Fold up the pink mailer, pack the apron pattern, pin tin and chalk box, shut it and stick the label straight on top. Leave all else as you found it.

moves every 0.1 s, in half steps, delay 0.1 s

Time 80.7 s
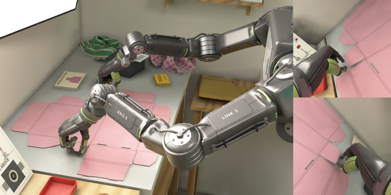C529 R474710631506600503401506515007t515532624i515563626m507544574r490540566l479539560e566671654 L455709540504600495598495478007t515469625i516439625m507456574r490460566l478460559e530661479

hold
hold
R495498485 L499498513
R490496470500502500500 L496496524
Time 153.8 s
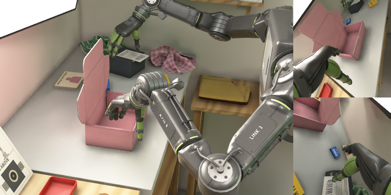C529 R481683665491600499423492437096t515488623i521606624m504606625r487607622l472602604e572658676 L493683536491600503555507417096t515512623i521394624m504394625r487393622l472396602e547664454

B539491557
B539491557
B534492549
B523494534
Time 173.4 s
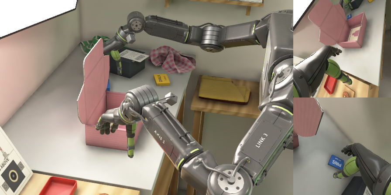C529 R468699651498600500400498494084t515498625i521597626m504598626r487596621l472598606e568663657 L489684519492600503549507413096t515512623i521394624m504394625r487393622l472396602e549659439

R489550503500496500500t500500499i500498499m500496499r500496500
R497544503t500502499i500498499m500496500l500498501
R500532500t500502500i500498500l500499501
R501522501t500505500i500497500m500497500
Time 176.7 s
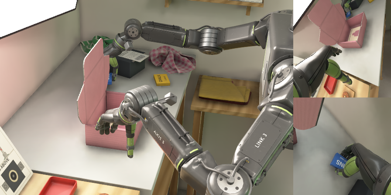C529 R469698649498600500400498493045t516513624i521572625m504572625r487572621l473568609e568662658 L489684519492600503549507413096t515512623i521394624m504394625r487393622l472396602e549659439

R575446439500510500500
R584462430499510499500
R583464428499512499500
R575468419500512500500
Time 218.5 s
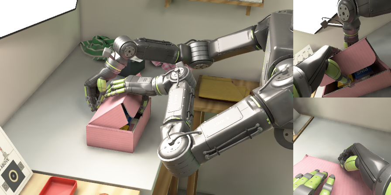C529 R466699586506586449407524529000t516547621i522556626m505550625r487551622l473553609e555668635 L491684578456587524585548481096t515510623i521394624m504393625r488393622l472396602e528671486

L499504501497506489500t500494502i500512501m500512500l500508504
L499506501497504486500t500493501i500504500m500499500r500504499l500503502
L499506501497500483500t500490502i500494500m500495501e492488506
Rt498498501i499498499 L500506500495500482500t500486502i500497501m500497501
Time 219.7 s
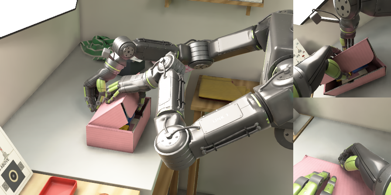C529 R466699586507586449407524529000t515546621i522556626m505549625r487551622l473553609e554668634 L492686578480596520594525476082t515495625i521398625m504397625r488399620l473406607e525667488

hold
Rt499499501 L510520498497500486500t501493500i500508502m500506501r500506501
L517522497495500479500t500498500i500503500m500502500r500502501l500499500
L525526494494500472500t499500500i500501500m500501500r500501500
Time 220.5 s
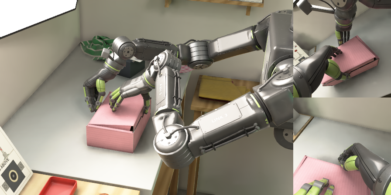C529 R465699586506586449407524529000t515545622i522555626m504549625r487551622l473553609e554668634 L497690577501599514597502476085t515496625i521399625m504392623r488399620l473405607e525667490

L511516497497500486500i500504500m500506502
L508516497498500490500m500507502
Ri500498499 L507516498m499508502
Rm501500499 Lm499509502
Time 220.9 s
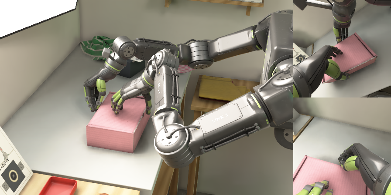C529 R466699586506586449407524529000t515545622i521555626m504549625r487551622l473553609e554668634 L499691577505599513597498476083t515496625i521403625m505392623r488399620l473406607e525667490

Lm499511503
Lm499511503
R503492503l500501500 L506510497497502492500t500498499i500506500m499514503r500509501l500509502
R515464520504502504500t499492502i500503500m499506501r500506501l499506501 L500486492498508493500m500510502l499511502e493484490
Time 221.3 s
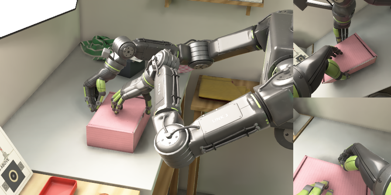C529 R465699586506586449407524529000t515545622i522555626m504550625r487551622l473553609e554668634 L498691577505599513597499475083t515495625i521403625m504393623r488400620l473406607e525668490

R529438542510506507500t499480502i501512500m499515501r500511500l498513501 L491460483500520494500t500497500i500506500m500509502r500508501l499510502
R545446568517508511500t499473502i500516501m500520502r500521501l499520500 L471452469506544500500t500495500i500506500m500506500r500506501l500507500
R557470588523508517500t500479500i499518500m500519500r500516500l501517500e552500578 L454462456510566504500t500495500i500506500m500505500r500506500l500505500
R561486595524510518500t500489500i499511500r500509499l501511499e567504581 L444476446511576505500i500506500m500505500r500505500l500505500
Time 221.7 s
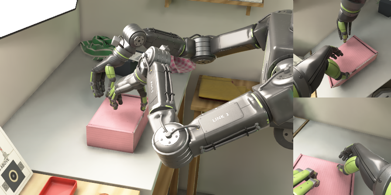C529 R473689600496591460408512536035t514521624i522571626m504570626r487570623l472573610e562667647 L493684571510599512585499447066t515490624i521413625m504405625r488412622l473421609e524662479

R561490595526510516500r500506499l501505499e571502574 L442480445511578508500t500496500i500506500m500505500r500505500l500505500
R561492595526510516500e573498568 L440482445513576510500t500496500i500506500m500505500r500505500l500505500
R560492594526510516500t500501500i500500499 L442482447513574510500t500496500i500505500m500505500r500505500l500505500
R558490592524510515500 L451484456511564508500t500497500i500505500m500505500r500505500l500505500
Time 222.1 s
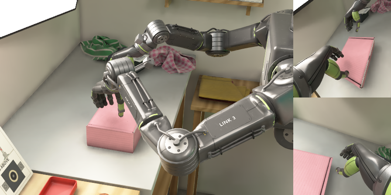C529 R486688621481596479411492544044t514517624i521576626m504575625r487576622l473577609e578667663 L480681559512598514542508410055t515485624i521420625m504411625r488418622l473427609e525657471

R560490594524510515500t501501501 L461488463510556507500t500496500i500505500m500505500r500505500l500505500
R561490595526510516500 L471490472507544507500i500505500m500505500r500505500l500505500
R561492595527510518500 L480492478504532504500t500496500i500505500m500505500r500505500l500505500
R561492592524510518500 L490496487503518503500t500496500i500504500m500505500r500505500l500505500
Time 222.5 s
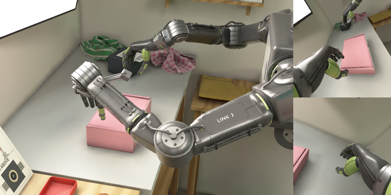C529 R498686643468595499416472547043t515518625i521576625m504575625r487576622l473577609e598663674 L473679553513598515509514401044t515481624i521427625m504418625r488425622l473433609e523655476

R560490594524510518500e596448539 Lt500496500i500504500m500505500r500505500l500505500
R560490594526510516500e590436534 Lt500496500i500504500m500505500r500505500l500505500
R558492592526510516500e584430525 Lt500496500i500504500m500505500r500505500l500505500
R551494580522508515500 Lt500496500i500504500m500505500r500505500l500505500
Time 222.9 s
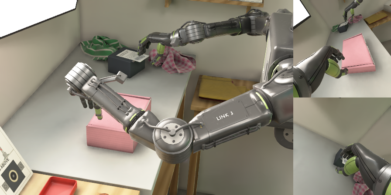C529 R510685665456588519425453546043t515518625i521576625m504575625r487576622l473577609e618650681 L472679552513598515507515401034t515477624i521432625m504424625r488431622l473440609e522655476

R542494566519506512500 Lt500496500i500504500m500505500r500505500l500505500
R531494549516506510500 Lt500496500i500504500m500505500r500505500l500505500
R522494535510504507500 Lt500496500i500504500m500505500r500505500l500504500
R513496518506502503500 Lt500495500i500504500m500505500r500505500
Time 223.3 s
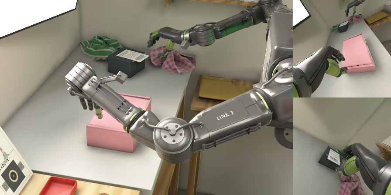C529 R517684677450582530431442543043t515518625i521576625m504575625r487576622l473577609e626638683 L472679552513598515507514401023t515472624i521437625m504430625r488437622l472446609e522654477

Lt500495500i500504500m500505500r500505500
R504498499 Lt500495500i500505500m500505500r500505500
Lt500495500i500505500m500505500r500505500
Lt500495500i500505500m500505500r500505500
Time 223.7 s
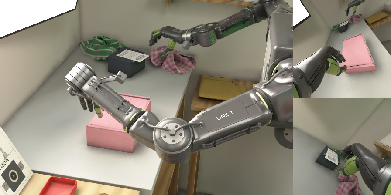C529 R518684678450581531431442543043t515518625i521576625m504575625r487576622l473577609e627637683 L472679552513598515507514401011t515466624i521442625m504437625r488444622l473447609e522654477

Lt500495500i500505500m500505500r500505500
Lt500495500i500505500m500505500
Lt500495500i500504500m500505500
L501498496t500495500i500503500m500505500
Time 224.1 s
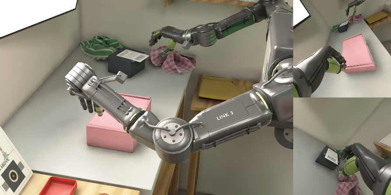C529 R518684678450581531431442543043t515518625i521576625m504575625r487576622l473577609e627637683 L472679552513598515507514401001t515461625i521447626m504442625r488448622l473447609e522654477

Lm500505500
Lt500498499i500503499m500501500
Lt500493498i499505498m500501499
Lt500494498i499504498
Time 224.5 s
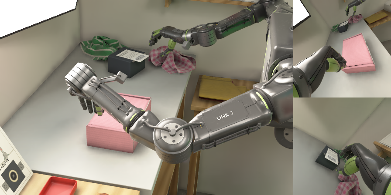C529 R518684678450581531431442543043t515518625i521576625m504575625r487576622l473577609e627637683 L472679552513598515507514401000t515459625i521449626m504447625r488449622l473447609e522654476

R500504497503500506500t500506499i500496500m500495500r500495500l500494500
R493522496510500518500 Li500504499
R489540492518498528500t500506500i500496500m500495500r500495500l500494500
R486546492520498534500i500496500m500495500r500495500l500495500
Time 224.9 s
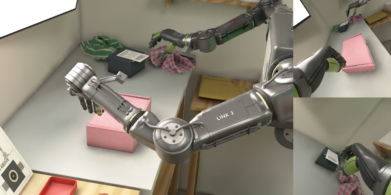C529 R516688677441573536438431538033t515524624i521572625m504570625r487571622l473572609e625645682 L472679552513598515507514401000t514457624i521448626m504447625r488449622l473447609e522654476

R483544495519498532500t500503500i500496500m500495500r500495500l500495500
R475534500516496527500t500505500i500496500m500495500r500495500l500495500
R470522508513498521500t500505500i500496500m500495500r500495500l500495500
R472508512t500504500i500496500m500495500r500495500l500495500
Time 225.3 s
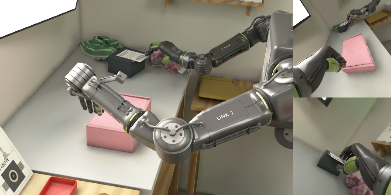C529 R510695678428554542453416528022t515528625i521567625m504564625r487565622l473565609e623661677 L472679552513598515507514401000t514457624i521448626m504447625r488449622l473447609e522654476

R475500512503500503500t500504500i500496500m500495500r500495500l500496500
R480496512t500505500i500496500m500495500r500495500l500496500
R487496507t500505500i500496500m500494500r500495500l500496500
R494496503t500505500i500496500m500494500r500495500l500496500
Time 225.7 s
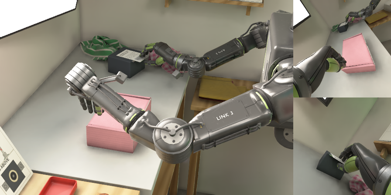C529 R505696681427553543454415527011t516534625i521562625m504557626r487558622l473560609e620664676 L472679552513598515507514401000t514457624i521448626m504447625r488449622l473447609e522654476

Rt499505500i500496500m500494500r500495500l500496500 Li500503498
Rt499505500i500496500m500495500r500495500l500496500
Ri500495500m500499499r500496500l500496500 Li500503499
Rt500500499i500495500
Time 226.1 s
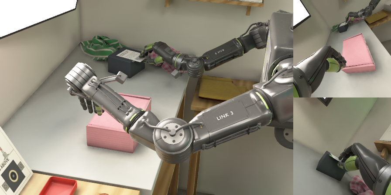C529 R505696681427553543454415527004t515537625i521557625m504553627r487553622l473555609e620664676 L472679552513598515507514401000t514457624i522448626m504447625r488449622l473447609e522654476

R501498499i500495500
Rt500504499i500499500r500497500l500497500
Rt501512497i499498498m501497499
Rt502519494i499495497m501496498r501498499
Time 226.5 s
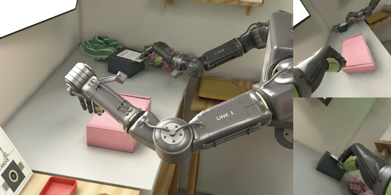C529 R505696681427553543454415527001t515537625i521554625m504554625r487551623l473551609e620664676 L472679552513598515507514401000t514457624i522448626m504447625r488449622l473447609e522654476

Rt502520493i499493497m500495498r501495498
R501496499m500494497
R504490496t502516494i500493497r501494497
R510480493
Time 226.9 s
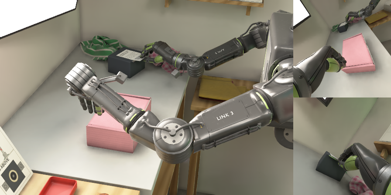C529 R505695681427553543454415527000t515541624i521553625m504553625r487551623l473551609e620664676 L472679552513598515507514401000t514457624i522448626m504447625r488449622l473447609e522654476

R522468485r501494497e509468514
R535456478t501515494i499492497r501497498
R543444472
R552436466t501513495r500501501
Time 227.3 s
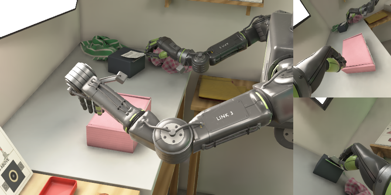C529 R510688678427553543454415527000t515543624i521554625m504552625r488546620l473551609e622658679 L472679552513598515507514401000t514457624i522448626m504447625r488449622l473447609e522655476

R559430462
R550438451500498500500
R513462426500494500500
R478486404500492500500
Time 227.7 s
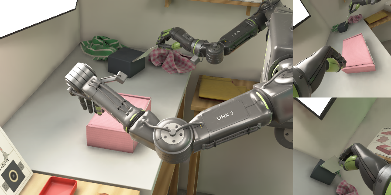C529 R520675666426553542454415526000t515543624i521554625m504552625r488548621l473551609e627645682 L473679552513598515507514401000t514457624i522448626m504447625r488449622l473447609e522655476

R464496390500492500500
R462496389500492500500e443608462
R464496390501490501500e435596455
R465496389501490501500e431588448
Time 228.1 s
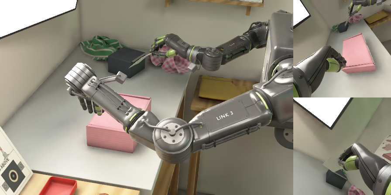C529 R512674643424553537452415523000t515543624i521554625m504552625r488547621l473551609e615669674 L472679552513598515507514401000t514457624i522448626m504447625r488449622l473447609e522655476

R465498389500490500500e428580439
R464496390500490500500e427568435
R463496392500490500500e428560431
R464496393499490501500t500513495m500496498e429550426
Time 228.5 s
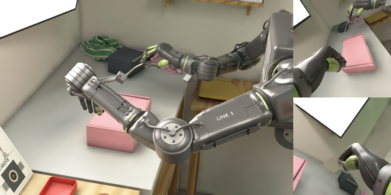C529 R504674619422553532451415520000t515543624i521554625m504552625r488547621l473551609e599685659 L472679552513598515507514401000t514457624i522448626m504447625r488449622l473447609e522655476

R465496392499490501500e432540424
R465496392500490500500e433532422
R465498392500490500500e436524419
R467498396500490500500e443516423
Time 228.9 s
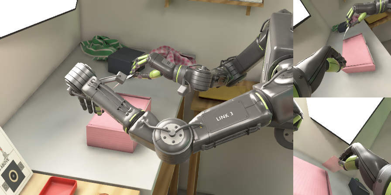C529 R495673595419553526450415516000t515543624i521554625m503552625r488547621l473551609e585692642 L472679552513598515507514401000t514457624i522448626m504447625r488449622l473447609e522655476

R471496411500490500500e453508433
R479496430500492500500e465504447
R483496448499494501500e474502461
R489498465e482500472
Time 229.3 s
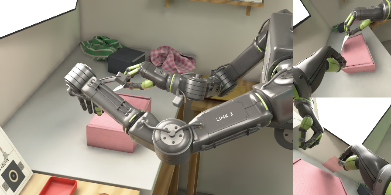C529 R490673578418553522449415513000t515543624i521554625m503552625r488547621l473551609e576693629 L472679552513598515507514401000t514457624i522448626m504447625r488449622l473447609e522655476

R495498485
R501498496499498499500
hold
hold
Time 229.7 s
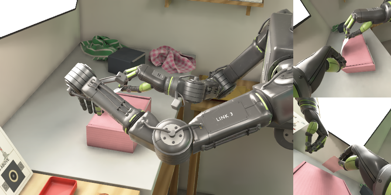C529 R489673575418553521448415513000t515543624i521554625m503552625r488547621l473551609e575693627 L472679552513598515507515401000t514457624i522448626m504447625r488449622l473447609e522655476

hold
Rt499512495i500491496
R501498504
hold
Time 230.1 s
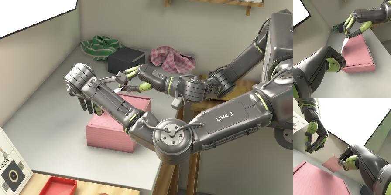C529 R489673576418553521448415513000t515542624i521553624m503553625r488548621l473551609e575693628 L472679552513598515507515401000t514457624i522448626m504447625r488449622l473447609e522655476

hold
hold
R511508497507500498500
R520516494514498497500
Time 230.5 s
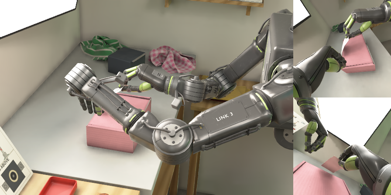C529 R490674576418553522448415512000t515542624i521553624m503553625r488548621l473551609e576694628 L472679552513598515507514401000t514457624i522448626m504447625r488449622l473447609e522655476

R524520495
R523520497503500500500 L504498504
R524522495 L510502524499502499500
R524524495 L516504546499504499500
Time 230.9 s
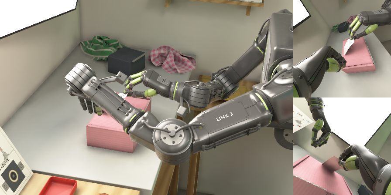C529 R494679574419553523447415507000t515542624i521553624m503553625r488548621l473551609e579696628 L473680554514598515506514401000t514457624i522448626m504447625r488449622l473447609e522655478

R521526498 L520506558500506497500
R518528498 L522506558500506497500
R517528497e511504503 L522506555500506497500
R515528495 L522506555500504497500
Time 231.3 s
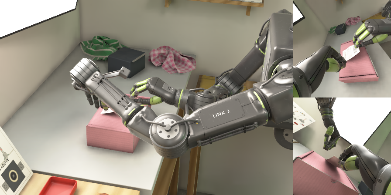C529 R498685574419553523447415508000t515542624i521553624m503553625r488548621l473551609e583697629 L477681566516598514502514401000t514457624i522448626m504447625r488449622l473447609e521656486

R511524497 L521512553500504497500
R508520500 L522518552500506497500
R506514500 L525526546
R506510500 L525532538501504499500
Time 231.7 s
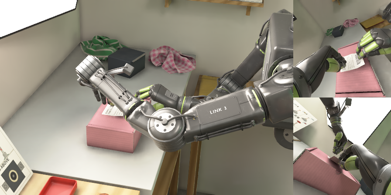C529 R500690573418553523447415508000t515542624i521553624m503553625r488548621l473551609e585698629 L482686577519597513499514401000t514457624i522448626m504447625r488449622l473447609e521658493

L516530521
Ri499492497r500498499 L506526508
L501524501
L501522499
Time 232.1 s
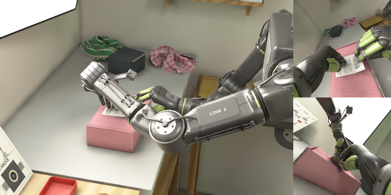C529 R500690573419553523447415508000t515542624i521553624m503553625r487548621l473551609e586699629 L484691580519597514498515401000t515457624i522448626m504447625r488449621l473447609e522661495

L501520499497500500500t501494498i499505498m500501500
Lt501488496i498508497m500502499
R500498500m501496499r501497498 Lt502485494i498510496m500503499
hold
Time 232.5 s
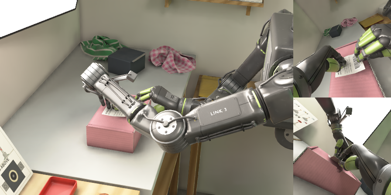C529 R500690573418553523447415508000t515542624i521553625m504553625r487548621l473551609e586698629 L484692580519597514497515401000t514455624i521448626m504448624r488450621l473447609e522661496

Rt499510497i500494498m501497499r501498499
Rt500503499i500498499m500499499r500499500
R500496500t500499500i500501500m499501500r499501500l500501500
R500494500t500497500i500503500m499504500r499504500l500504500
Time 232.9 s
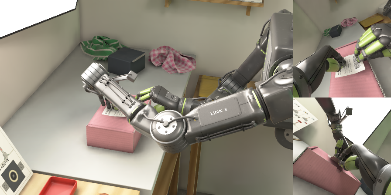C529 R500690573419553523447415508000t515541624i521553625m504553625r487548621l473551609e586699629 L484692580518597514497515401000t514455624i520448626m504449624r488451620l473447609e522661496

R500492500t500495500i500505500m499506500r500506500l499505500
Rt500491500i500507501m500508500r500513501l500511500
R503496500t500491500i500506501
R507498498t499493499l500508500
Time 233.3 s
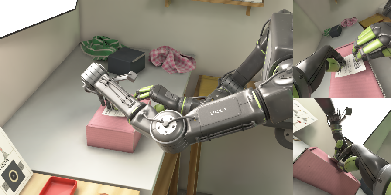C529 R500689573419553524447415508014t516532624i521560625m503561625r487560622l473561609e585698629 L484692580518597514497515401000t514455624i520448626m504449624r488451620l473447609e522661496

R511498497
R517498494
R520496494i500501500m501501500
R523496494t499499500
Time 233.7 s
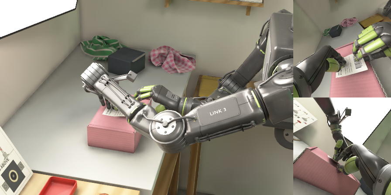C529 R501689573418553524448415508018t515529624i521562626m504562625r487562622l472565609e586699629 L484692580518597514497515401000t514455624i520448626m504449623r489452620l473447609e522661496

R524498492 Li500510496r499497502
R525498491t499501501
R517500497t500502501
R507500498t500503500 L501516496
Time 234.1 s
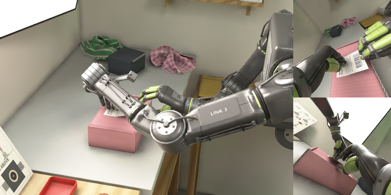C529 R506689572418553523447415508019t515529624i521562626m504563625r487562622l472565609e588700628 L484692580518597514497515401000t514455624i522448626m504449623r488452620l473447609e522661496

hold
Rt500501500
hold
hold
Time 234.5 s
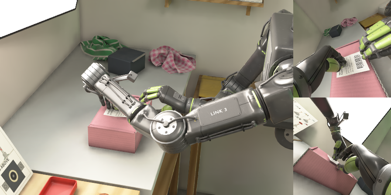C529 R506689572418553523447415508017t515531624i521562626m504563625r487562622l472565609e589700628 L484692580518597514497515401000t514455623i522448626m504449623r488452620l473447609e522661496

hold
Lt501495498i499505498m500499501
R499500499 Lt501498499i499503499m500498501
Lt501498499
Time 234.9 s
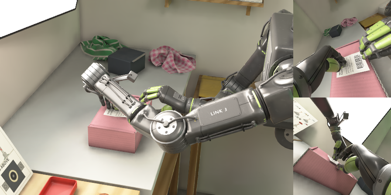C529 R506689572419553523447415508017t515531625i521562626m504563625r487562622l472565609e589700628 L484692580518597514497515401000t514456624i522448626m504449623r488452620l473447609e522661496

Lt501493497i499506498m500499501
Lt502487495i499510496m500501500
Lt502486495
R506490514500502497500e497496511
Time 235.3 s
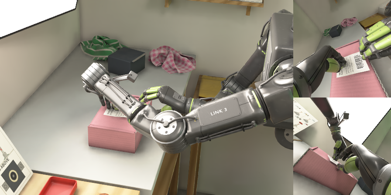C529 R506689571419553523447415508017t515531625i521562626m504563625r487562622l472565609e588700628 L484692580518597514497515401000t514455623i522448626m504449623r488452620l473447609e522661496

R516474541496506493500e505494524
R517468563493510490500e512492534 L503504494e497496494
R510476573493512490500e515488539 L506486494e496488490
R503486578493512490500e515486542 L521476493
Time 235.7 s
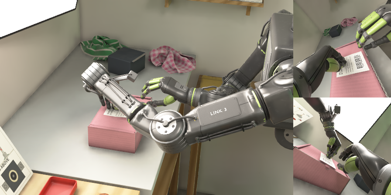C529 R508685583424559526443419515017t515531625i521562626m504563625r487562622l472565609e590698635 L484691580519597513497514401000t514454623i522448626m504448624r488450621l473447609e521660495

R502488579493512490500e515484545 L544476489
R503488578494512492500e514482544 L551496488t502496499i499505498m500500501
R501488576494512492500e514478544 L532516492t501499500i499504499
R499492579493512490500e514476544 L513526496t501499499i499504499
